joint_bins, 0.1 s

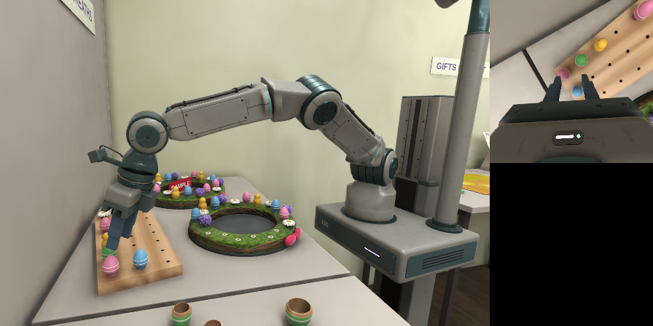R joints -23 57 -34 56 21 58 24, 784 64 97, 27 -14 -95, -45 -89 0, 40. Torso joints 466. Base. Camera 753 641 358, -37 -91 -19, -93 37 3

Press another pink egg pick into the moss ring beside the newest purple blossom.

129 132 128 122 128 130 131 92 128 128 128 128
